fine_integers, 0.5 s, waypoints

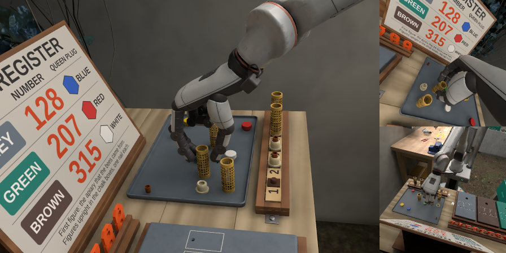R 667 -78 64, 3 0 -100, 99 -11 3, 28, tips 21 42 176, 34 91 178, 9 91 178, -14 57 94, -31 55 84. Camera 479 542 498, 28 -82 -50, -96 -27 -9
66749,-7752,6352,23256,20897,367,2820,2104,4161,17624,3384,9091,17817,892,9130,17769,-1448,5703,9408,-3067,5524,8433

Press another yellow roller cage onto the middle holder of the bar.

66747,-7753,5352,23239,20881,383,2529,2104,4361,17624,3384,8791,17817,892,8930,17769,-1364,5738,9320,-2996,5593,8349
